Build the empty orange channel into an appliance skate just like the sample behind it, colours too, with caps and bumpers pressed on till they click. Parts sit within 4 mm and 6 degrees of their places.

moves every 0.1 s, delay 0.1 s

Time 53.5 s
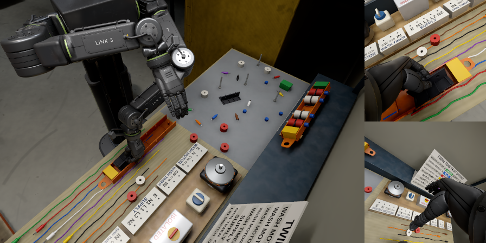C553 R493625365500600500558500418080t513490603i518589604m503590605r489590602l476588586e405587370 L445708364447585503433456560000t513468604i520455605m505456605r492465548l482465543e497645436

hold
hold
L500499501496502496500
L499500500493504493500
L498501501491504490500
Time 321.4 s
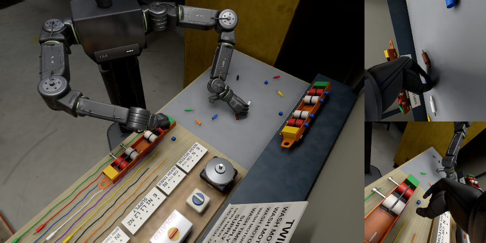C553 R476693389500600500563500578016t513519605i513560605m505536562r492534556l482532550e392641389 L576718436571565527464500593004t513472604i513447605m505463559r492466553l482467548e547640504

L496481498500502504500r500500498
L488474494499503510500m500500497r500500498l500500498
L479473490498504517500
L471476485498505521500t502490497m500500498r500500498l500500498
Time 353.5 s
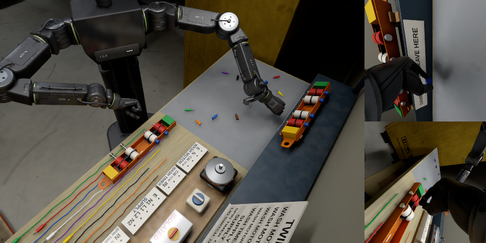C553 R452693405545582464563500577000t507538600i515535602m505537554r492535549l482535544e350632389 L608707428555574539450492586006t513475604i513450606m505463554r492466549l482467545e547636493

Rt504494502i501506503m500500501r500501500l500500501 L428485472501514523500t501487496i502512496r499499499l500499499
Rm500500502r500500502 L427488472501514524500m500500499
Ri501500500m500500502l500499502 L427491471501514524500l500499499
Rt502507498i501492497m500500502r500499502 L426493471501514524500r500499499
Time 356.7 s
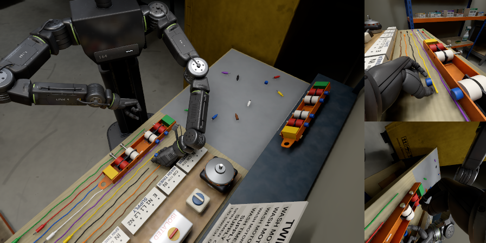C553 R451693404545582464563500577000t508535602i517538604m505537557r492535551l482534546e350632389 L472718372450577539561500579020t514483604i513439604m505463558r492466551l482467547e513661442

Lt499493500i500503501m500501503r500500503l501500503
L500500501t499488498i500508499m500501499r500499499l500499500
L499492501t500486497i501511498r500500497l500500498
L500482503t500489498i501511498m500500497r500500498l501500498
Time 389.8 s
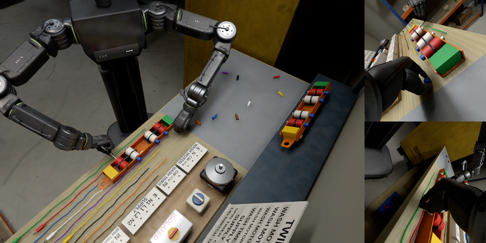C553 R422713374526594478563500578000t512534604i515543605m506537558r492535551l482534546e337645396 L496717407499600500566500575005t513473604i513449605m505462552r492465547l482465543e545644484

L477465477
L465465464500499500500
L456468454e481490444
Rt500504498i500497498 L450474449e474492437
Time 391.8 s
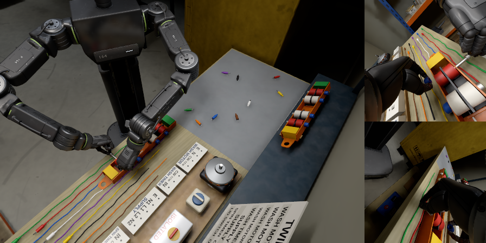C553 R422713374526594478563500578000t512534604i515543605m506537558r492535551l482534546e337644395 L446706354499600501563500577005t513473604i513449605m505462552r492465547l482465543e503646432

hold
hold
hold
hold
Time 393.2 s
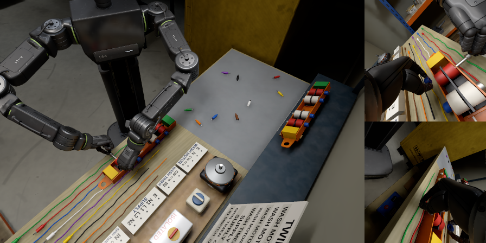C553 R422713374526594478563500578000t512534604i515543605m506537558r492535551l482534546e337644395 L447707354499600501563500578005t513473604i513449605m505462552r492464547l482465543e503647432

R505499498 L500515502502499504500
R507499497 L500513502501499502500
R507499496 L500511502
R507499496t500503499 L500507502
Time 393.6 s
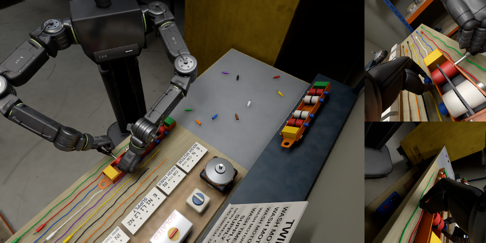C553 R423713373526594478563500578000t512534604i515543605m506537558r492535551l482534546e339644395 L446712354495600504562500578005t513473604i513449605m505462552r492464547l482465543e501651432

R507499495
R508499496i501497499 L500501502
R508499496
R508499496
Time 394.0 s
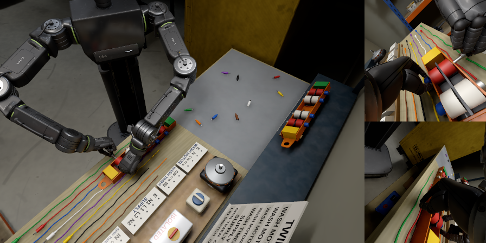C553 R425713371526594478563500578000t512534604i515543605m506537558r492535551l482534546e341645394 L446713354495600504562500578005t513473604i513449605m505462552r492464547l482465543e501651432

R507499496 L500499502
R507499496 L499499502
R506499496 L499499503
R506499497 L499499503
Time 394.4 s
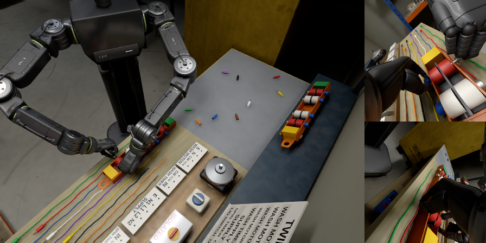C553 R427713369526594478563500578000t512534604i516543605m506537558r492535551l482534546e343645393 L446713354495600504562500578005t513473604i513449605m505462552r492464547l482465543e501651432

R505499497 L499499503
R505499498i500495498 L498499504
R504499499i500497499 L497499504
R503499499i500495498 L497499504
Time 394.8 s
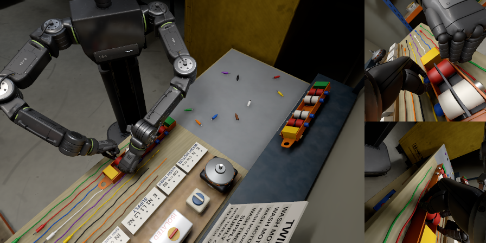C553 R429713368526594478563500578000t513534604i515542605m506537558r492535551l482534546e345645392 L446713355495600504562500578005t513473604i513449605m505462552r492464547l482465543e501651432

Rt500506498i501495498
R501499501t500513494i501487494m500500499r500500499 L500499502
R499499503t500519492i503482491m500500498r500500498l500500498 L502499501
R498499504i502480490m500500497 L503499500
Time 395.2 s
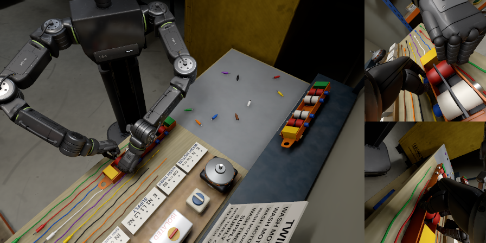C553 R429713368526594478563500578000t514535603i517542605m506537557r492535551l482534546e345645392 L445713355495600504562500578005t513473604i513449605m505462552r492464547l482465543e501651432

R498499504r500500498 L503499500
Rm500500498r500501498l501501498
Rt503519492i504481490m500501498
Rl500501499
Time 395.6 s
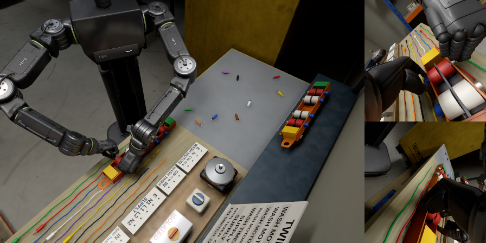C553 R428713368526594478563500577000t510535604i514540604m506537554r492535548l482535544e344645393 L446713354495600504562500578005t514473604i513449605m505462552r492464547l482465543e501651432

Rr499501499
Rt503511496i502490495m500500498r499501498l500500498
Rt502503499i501497499l500500499
Ri502497499m500500501r500500501l500500501
Rt502503499i501499500m500499503r500499503l501499502
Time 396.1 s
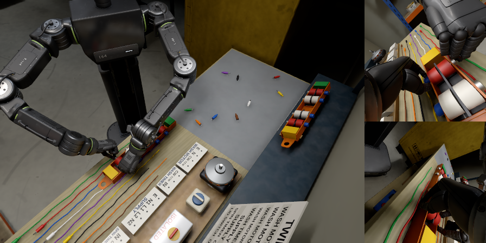C553 R428713369526594478563500578000t511534604i515542605m506538552r491536547l481535542e344645393 L446713354495600504562500578005t514473604i513449605m505462552r492464547l482465543e501652432

Ri501498499m500499504l501499503
Rr500499502
Rm500500502
R501499502r500500501l500500501
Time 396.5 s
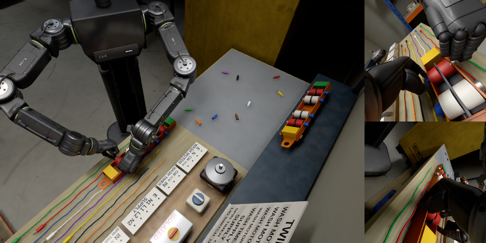C553 R428713369526594478563500578000t511534604i516543605m506537556r491535550l482534545e344645393 L446713354495600504562500578005t514473604i513449605m505462552r492464547l482465543e501652432

Rr500500501
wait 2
R499499503 L501499502t501485495i502513496
R497499504m500500501 L500499503t500495499i500504499
R493500507 Lt500501500i500499500
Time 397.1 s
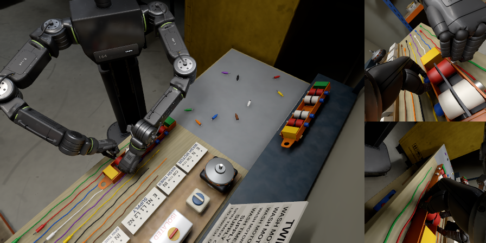C553 R428713369526594478563500578000t511535604i516543605m506537557r491535551l482534546e344645393 L446713355495600504562500578005t514473604i513448605m505462552r492464547l482465543e501651432

R490500509 Lt500502500
R492499509 Lt500502500i500499500
R495499506 Lt500502500i500499500
L500499502t500505500i500496500m500500501r500501501l500500501
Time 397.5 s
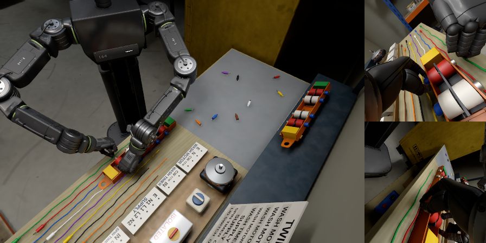C553 R426713371526594478563500578000t511535604i516543605m506537557r491535551l482534546e341645394 L446713355495600504562500578009t514475604i513446605m505462552r492464547l482465543e501651432

Li500496500m500503503l501502502
Lm500501507r500502505l500501503
Lt499501500m500501507r500501503
Lm500500505r500501506l500501505
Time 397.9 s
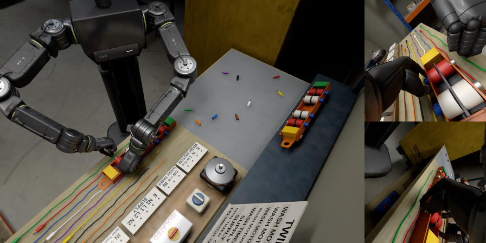C553 R425713371526594478563500578000t511535604i516543605m506537557r491535551l482534546e340645394 L446713355495600504562500578014t513479604i513442606m505464558r492466550l482466545e501651432

Lm500500504
Lm500500502
Lr500500502
Lm500499501l500500501
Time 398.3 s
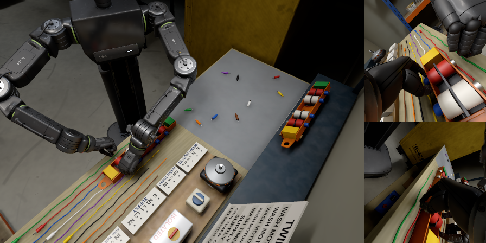C553 R425713371526594478563500578000t511535604i516543605m506537557r491535551l482534546e340645394 L446713355495600504562500578014t513479604i513442606m505464562r492466555l482468549e501651432

hold
R500498502 L500497501
R498489504e497492500 L500490501
R495478505e493486501 L500482502t500503500i499497500
R497462504t501497500i499502501m500500501r500499501l500500501 L501475502t500505500i499495500
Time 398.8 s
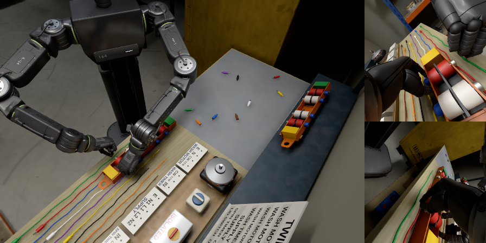C553 R425712372526594478563500578000t511535604i516543605m506537557r491535551l482534546e339643394 L445712355495600504562500578015t513480604i513442606m505463562r492466555l482468550e502650432

R500451502t501487501i498514502m500500503r500499503 L501471502
R503451500t500480501i499521501m499500504r500499503l500500501 L501465502
R504458498t500483500i498517499m499500504r500499503l500500501 L501460502i500499500e505478498
R503472499m500500502r500500502l500500501 L501461501e503478497
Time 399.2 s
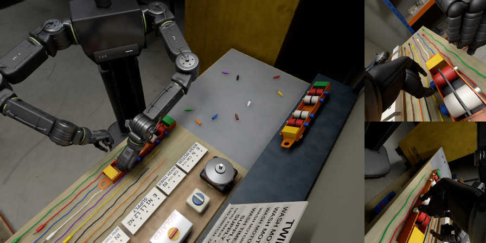C553 R425698372526594478563501578014t512520605i515557608m505537561r491534554l482534547e337637395 L446703355495600504562500578022t512484604i512437606m505463563r492466555l482468550e504645432

Rl500500501 L500467501
Rt500499500l500500501 L500478502
L500488502
Ri500499500l501499502
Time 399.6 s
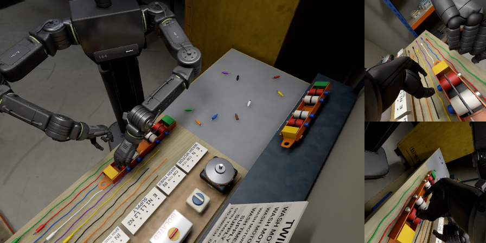C553 R425693371526594478563500578024t512514604i513564606m505537562r491534555l481534548e337636395 L445693355495600504562500578022t512484604i512437606m505463563r492466555l482468550e505640432

Rt501501500
hold
hold
hold
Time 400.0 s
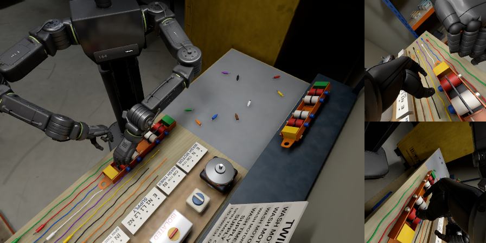C553 R425693371526594478563500578023t513515604i513564606m505537562r491534555l482533550e337636395 L446693355495600504562500578022t512484604i512437606m505463563r492466555l482468550e505640432

hold
hold
hold
hold
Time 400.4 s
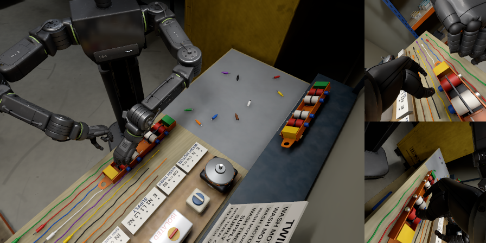C553 R425693371526594478563500578022t513515604i513563606m505537562r491534555l482533550e337636395 L446693355495600504562500578022t512484604i512437606m505463563r492466555l482468550e505640432

hold
hold
hold
hold
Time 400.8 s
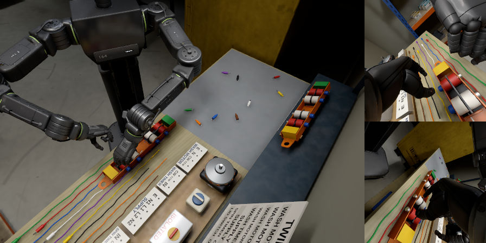C553 R425693371526594478563500578022t513515604i513563606m505537562r491534555l482533550e337636395 L446693355495600504562500578022t512484604i512437606m505463563r492466555l482468550e505640432

done
